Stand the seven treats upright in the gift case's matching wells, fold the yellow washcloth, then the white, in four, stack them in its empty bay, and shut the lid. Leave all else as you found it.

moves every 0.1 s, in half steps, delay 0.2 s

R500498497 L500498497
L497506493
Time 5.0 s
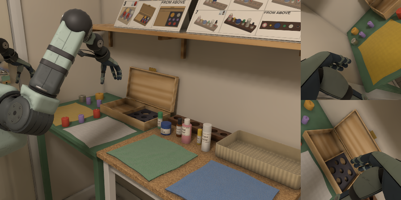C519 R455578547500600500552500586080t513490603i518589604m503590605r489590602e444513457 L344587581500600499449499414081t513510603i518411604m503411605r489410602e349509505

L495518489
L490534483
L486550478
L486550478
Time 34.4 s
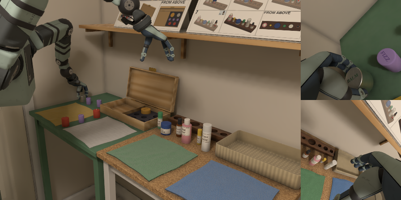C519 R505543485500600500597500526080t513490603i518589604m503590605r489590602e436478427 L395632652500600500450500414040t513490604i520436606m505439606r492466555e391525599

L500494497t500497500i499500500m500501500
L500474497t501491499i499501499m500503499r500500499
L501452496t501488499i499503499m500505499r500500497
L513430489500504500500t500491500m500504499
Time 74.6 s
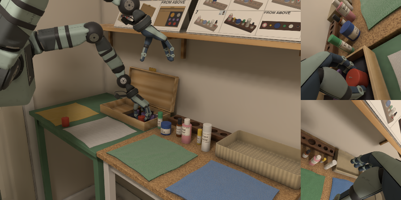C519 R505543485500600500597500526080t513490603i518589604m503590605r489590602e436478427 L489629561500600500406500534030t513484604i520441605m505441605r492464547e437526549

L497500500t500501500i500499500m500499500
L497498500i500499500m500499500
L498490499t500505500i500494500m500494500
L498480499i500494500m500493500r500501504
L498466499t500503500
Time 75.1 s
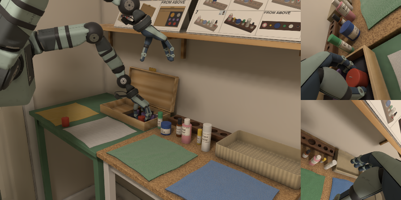C519 R505543485500600500597500526080t513490603i518589604m503590605r489590602e436478427 L489629561500600500406500534034t513486605i520439605m505439606r492464547e437526549

L491456499500502500500t500499500i500499500m500499500r500501504
L462458498500508500500t500501500i500497500m500497500r500501504
L428468498500514500500t500503500i500496500m500496500r500501504
L405484499500518500500t500503500
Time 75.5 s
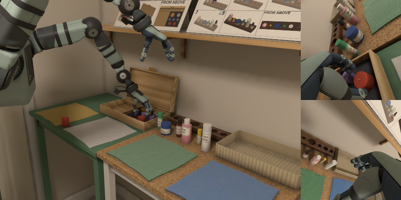C519 R505543485500600500597500526080t513490603i518589604m503590605r489590602e436478427 L488622561501600500407501536043t513489605i520434605m505433606r492465551e436521548

L395496499500520500500
L394504498499520502500r500500501
L395504499499520502500
L395504499502520501500
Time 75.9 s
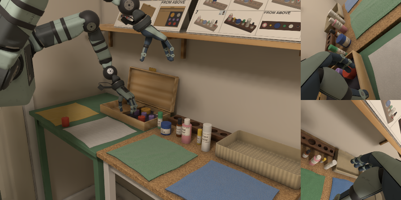C519 R505543485500600500597500526080t513490603i518589604m503590605r489590602e436478427 L468619561501600500412500548049t513492605i520430605m505430606r492466555e433514549

L394502498502520501500
L392502497500520500500
L392504500500520500500
L392504500500520500500e473504559
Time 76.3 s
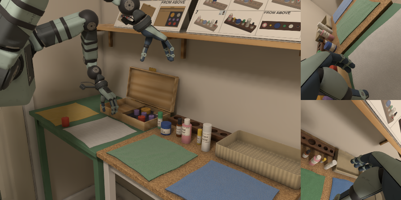C519 R505543485500600500597500526080t513490603i518589604m503590605r489590602e436478427 L446620561500600500420500560050t513492605i520430605m505429606r492466555e431514556

L392504500500522500500e469504561
L392504500502522501500e455500566
L394504498500520503500e457506560
L396502497499520502500
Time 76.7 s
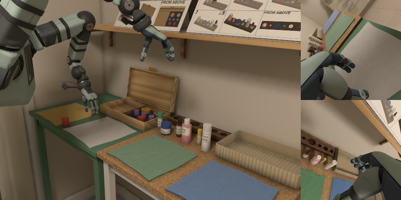C519 R505543485500600500597500526080t513490603i518589604m503590605r489590602e436478427 L423621561501600500430500571050t513492605i520430605m505429606r492466555e425515568

L402502497500520500500
L422502496502516501500
L445502498502510501500
L472500498500506500500
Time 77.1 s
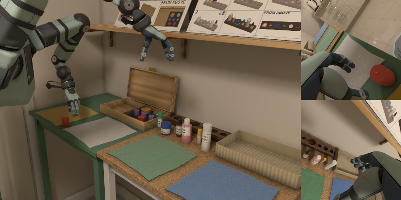C519 R505543485500600500597500526080t513490603i518589604m503590605r489590602e436478427 L403622560501600500440500580050t513492605i520430605m505429606r492466555e417518580

hold
hold
L498500499
L498502496t500498500i500502500m500502500
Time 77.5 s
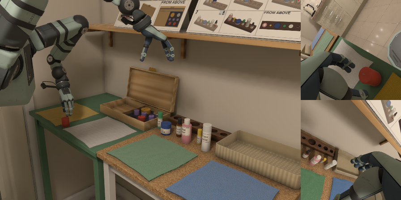C519 R505543485500600500597500526080t513490603i518589604m503590605r489590602e436478427 L398622560500600500443501582050t513492605i520430605m505429606r492466555e414520584

L495514487i500501500m500501500
L493528478t500494500i500503500m500503499r500500499
L496538482t500499500i500501500m500502500r500501500
L499538492t500497500i500504500m500505500
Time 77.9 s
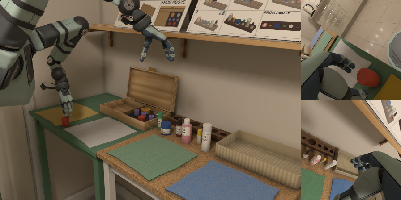C519 R505543485500600500597500526080t513490603i518589604m503590605r489590602e436478427 L397624559500600500443500582047t513490605i520431605m505431606r492466555e414521584

L499522494t500496500i500505500m500505500r500500501
L500506497i500505500m500505500
Lt500496500i500505500m500505500
Lt500496500i500505500m500505500
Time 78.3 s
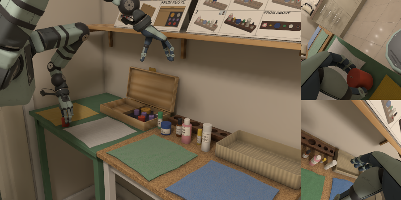C519 R505543486500600499597500526080t513490603i518589604m503590605r489590602e436478427 L397630557500600500443500582039t513486605i520435605m505436605r492467556e414528586

Lt500496500i500505500m500505500
Lt500501500i501500500m500505500
Lt500498500i500501500m500501500
Lt500492498i499503499m500502499r500500499
L498496499t501487497i499506499m500503498r500500497
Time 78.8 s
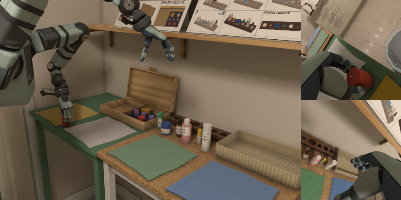C519 R505543485500600500597500526080t513490603i518589604m503590605r489590602e436478427 L397630557500600500443500582032t513485605i520439606m505441606r492466556e414528586

L500478497t501490498i499505499
L500456497t501490498m500505498
L510432500500498500500i499506499r500500498e513434468
L525420503500496500500r500500498
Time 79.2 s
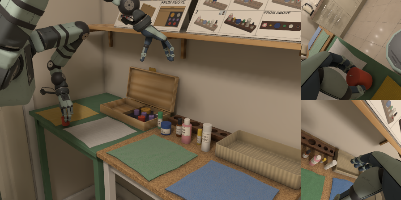C519 R505543486500600499597500526080t513490603i518589604m503590605r489590602e436478427 L397628557500600500443500582030t513483604i520439605m505441605r492466553e414527586

L557442509500490500500t500489498r500500498
L587474515500482500500i500507499r500500498
L605494518500480500500t500488498m500506499r500500498
L607498519500480500500t501488498r500500498e528486454
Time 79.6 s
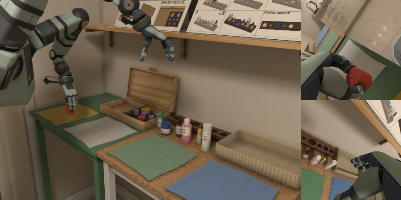C519 R505543485500600500597500526080t513490603i518589604m503590605r489590602e436478427 L406615559500600500439500579030t513483604i520439605m505441605r492466551e417512577

L605498518500480500500t501486497i499507498m500506498r500499498e526492457
L605496518498480499500r500499498e520494465
L605496518500480497500t502486497e519498469
L604498520501480498500r500499499
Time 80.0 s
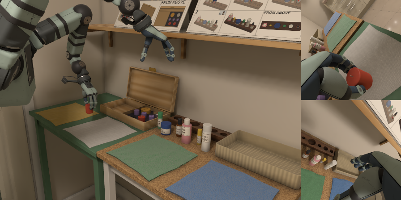C519 R505543485500600499597500526080t513490603i518589604m503590605r489590602e436478427 L428615563499600500428500569030t512483604i520440605m505441605r492466549e422508568

L602498519500480500500
L605498518500480500500
L604498520501480498500
L602498519501480498500
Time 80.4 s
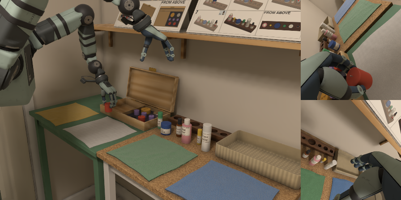C519 R505543485500600500597500526080t513490603i518589604m503590605r489590602e436478427 L451615568499600500419500558030t513483604i520440605m505441605r492464547e426508562

L598500518500480500500
L589504516500482500500
L556518511501488498500
L522528503
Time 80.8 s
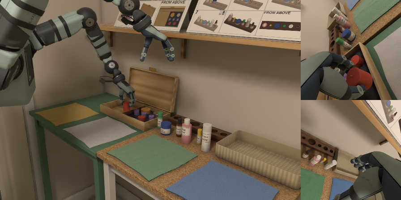C519 R505543485500600500597500526080t513490603i518589604m503590605r489590602e436478427 L473615572499600500411499546030t513483604i520440605m505442605r492464547e428511559

L503522500
hold
hold
hold
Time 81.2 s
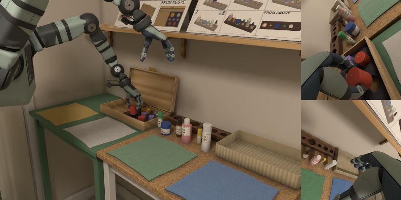C519 R505543485500600500597500526080t513490603i518589604m503590605r489590602e436478427 L479620573500600500410500543030t513483604i520440605m505442605r492464547e430517560

L496510499
L493522500
L493528500
L496524499
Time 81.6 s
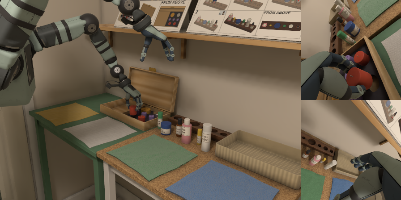C519 R505543485500600500597500526080t513490603i518589604m503590605r489590602e436478427 L478621573500600500410500543030t513483604i520440605m505442605r492464547e430518560

L497520498
L497518498
L498516499
L498514499
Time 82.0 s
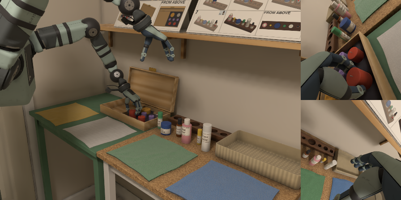C519 R505543485500600500597500526080t513490603i518589604m503590605r489590602e436478427 L477627573500600500410500543030t513483604i520440605m505442605r492464547e431522561

L498508499
hold
hold
hold
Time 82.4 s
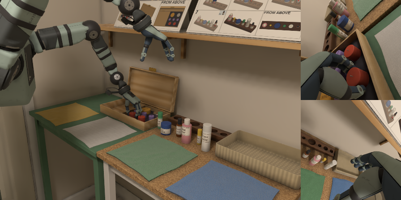C519 R505543485500600500597500526080t513490603i518589604m503590605r489590602e436478427 L478629573500600500410500543030t513483604i520440605m505442605r492464547e432525562

Lt500493499i499504499m500503499
L498500499t499500500i500501500m500501500
Lt500501500i500499500m500499500
hold
Lt501500500i500499500m500499500
L498498499t500501500i500498500m500498500
L498490499t500505500i500495500m500494500
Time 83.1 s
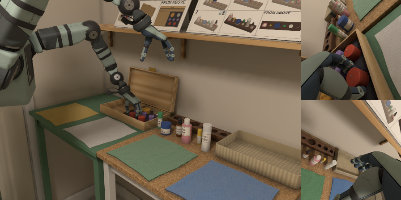C519 R505543485500600500597500526080t513490603i518589604m503590605r489590602e436478427 L478630573500600500410500543033t513485604i520438605m505440605r492464547e432525562

L498480499t500505500i500495500m500493500r500501504
L498466496t500503500m500495500r500502505
L498456496r500502505
L500452497r500501504
L498456499r500500503
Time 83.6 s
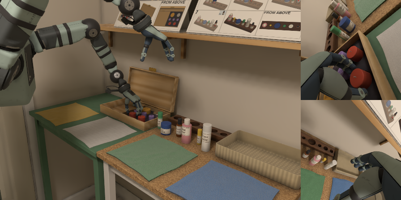C519 R505543485500600500597500526080t513490603i518589604m503590605r489590602e436478427 L478626573500600500410500543043t513489604i520434605m505434605r492466550e431522562

L498472499
hold
Lr500500501
hold
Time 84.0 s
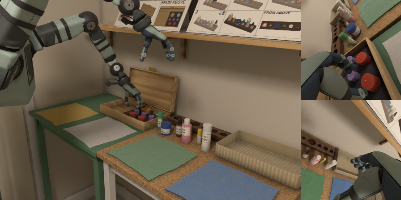C519 R505543485500600500597500526080t513490603i518589604m503590605r489590602e436478427 L478618573500600500410500543043t513489604i520433605m505433605r492466555e430515560

hold
Lt500502500i499496501m500498500r500500501
Lt500508501i499489501m500493501r500501511
Lt500516500i498485501m499485501r498489535
Lt500519499i498482498m498481500r497463545
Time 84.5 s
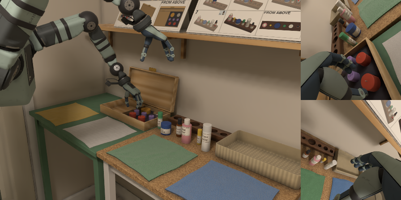C519 R505543485500600500597500526080t513490603i518589604m503590605r489590602e436478427 L478618573500600500410500543044t513489604i520432605m505433605r492466556e430515560

Lt500514498m498484499r497449535
Lr499457514
Lr501474501
Lr501488498
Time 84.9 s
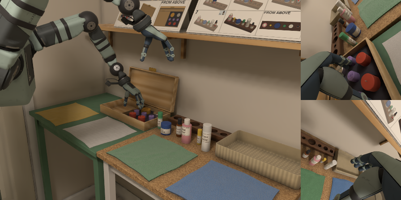C519 R505543485500600500597500526080t513490603i518589604m503590605r489590602e436478427 L478618573500600500410500543081t512508604i518414605m504414606r489437602e430515560

R497502498t500502501i500498501m500498500r500498500 Lt500499500i500501500m500502500r500499499
R492516501500504500500t500505501i500495501m500495500r500495500 L505492489500496500500t500495501i500504500m500506500r500506499
R487536505500510500500t500508501i500492501m500492500r500492500 L512486476500492500500t500492501i500507500m500509500r500510500
R479560509500516500500t500510500i500490500m500490500r500490500 L520480465500490500500t500490501i500507499m500510500r500511500
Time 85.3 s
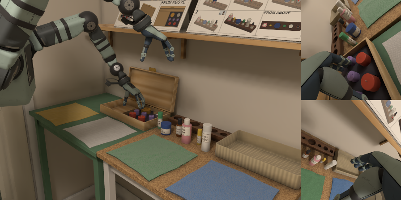C519 R505543485500600500597500526080t513490603i518589604m503589605r489590602e436478427 L478618573500600500410500543081t512510603i518414605m503411605r490412602e430515560

R472580512500520500500t500511500i500490500m500489500r500489500 L523478460500488500500t500489500m500511500r500511500
R467590516500522500500t500511500i500490500m500489500r500489500 L531472453500486500500t500489500i500506499m500511500r500505500
R467594516500524500500t500505500i500498500m500499500r500494500 L533470447500486500500t500494500m500505500r500504500
R467594516501524498500t501519499i500490500m500495500r500494500 L535468444500484500500t500495500i500505500m500505500r500503500e506480440
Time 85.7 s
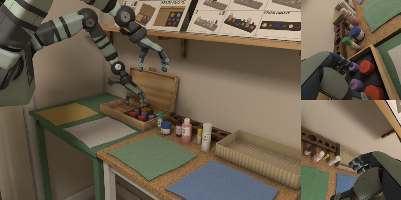C519 R501555487500600500599501516064t513501604i518577605m503578605r490578602e438480432 L482614567500600500407500537064t513499605i517424605m503422605r490425602e431511554

R467594516501524498500t500502500i500498500m500498500r500499500 L535470444500484500500t500498500i500501500m500501500
R467594516500522500500t500501500i500497500m500495500r500497500 L535470444500484500500t500494500i500503500m500502500r500502500
R467592516500522500500m500497500 L535468447500484500500t500498500m500502500
R467590516500524500500 L529472452500486500500t500496500i500503500e495484465
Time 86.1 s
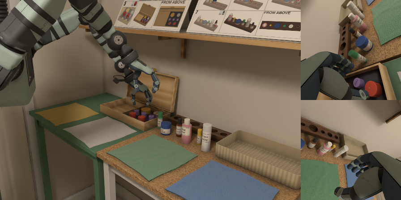C519 R494575491500600500600500499043t513515604i518568606m503572605r490570602e443486444 L489608556500600500403500526051t513492605i517429605m503429605r490430602e431506542

R470586515500522500500 L526476457501488498500t500492499i500506500m500504500e493484483
R475566511500518500500m500499500 L520480468501490498500t500501500i500501500m500501500e493488495
R481546506500512500500 L515484476500492500500e495494504
R490522503 L508490486m500499500e498498506
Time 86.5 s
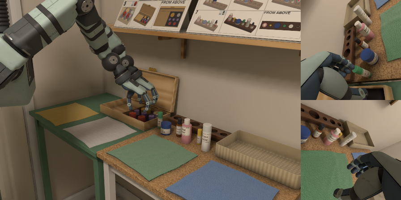C519 R488594495500600500598500482046t513510604i518569605m503569605r490569602e447496458 L496603546500600500401500515043t513487604i517432605m503432605r490431602e430502534

Lm500499500
Li500499500
hold
hold
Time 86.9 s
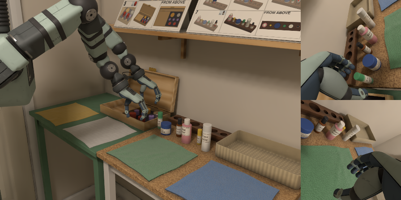C519 R486601496500600500597500477046t513510604i518569605m503569605r490569602e448501463 L499601543500600500401500512045t513490605i517432605m503432605r490431602e429500535

hold
R497498498
hold
R497496498
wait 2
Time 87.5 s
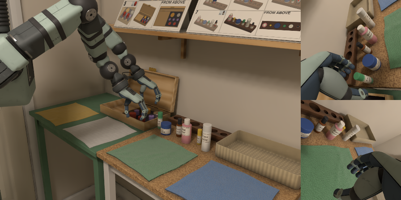C519 R486601496500600500597500477046t513510604i518569605m503569605r490569602e447501463 L498601543500600500401500512046t513490605i517431605m503431605r490431602e429501535

hold
B500500502
B500500508
B499499518
B498499528
B497499537
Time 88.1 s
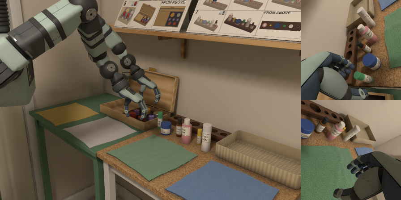C519 R485600497500600500598500478046t513510604i518569605m503569605r490569602e447501463 L498601544500600500401500511046t513490605i517431605m503431605r490431602e428501535

B497498545
B497498553
B497498560
B496497567
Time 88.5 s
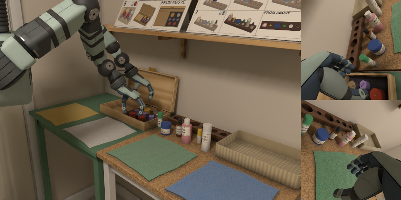C519 R482600508500600500599500488046t513510604i518569605m503569605r490569602e447500471 L489601556500600500400500501046t513490605i517431605m503431605r490431602e421500541

R498500499 B495497572
B495497577
B495497580
B495496583
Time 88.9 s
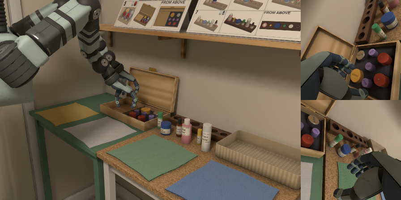C519 R472601529500600500600500507046t513510604i518569605m503569605r490569602e445501486 L470601578500600500402500481046t513490605i517431605m503431605r490431602e406501549

B495496584
B495497583
B495497582
B496497580
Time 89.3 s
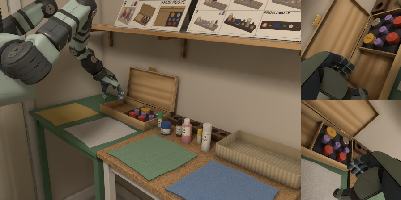C519 R454601551500600500595500531046t513510604i518569605m503569605r490569602e439501503 L441601598500600500409500458046t513490605i517431605m503431605r490431602e385501555

B496497576
B496497571
B496497566
B496497560
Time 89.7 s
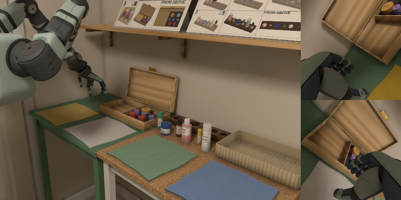C519 R432601569500600500585500553046t513510604i518569605m503569605r490569602e429501518 L408601611500600500421500438046t513490605i517431605m503431605r490431602e364501556

B496498552
B497499544
B498499536
B499499527
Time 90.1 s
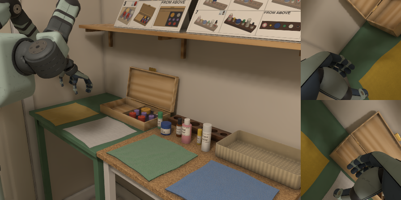C519 R413601578500600500574500567046t513510604i518569605m503569605r490569602e419501527 L382601615500600500434500425046t513490605i517431605m503431605r490431602e349501553

B499499517
hold
hold
hold
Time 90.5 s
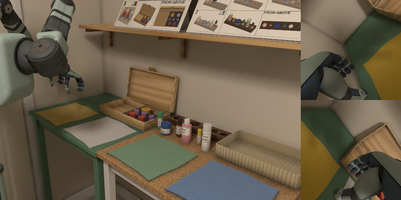C519 R404601581500600500568500573046t513510604i518569605m503569605r490569602e413501531 L369601616500600500440500420046t513490605i517431605m503431605r490431602e342501551

hold
hold
hold
R500508497e500512503 L500506497e500512503
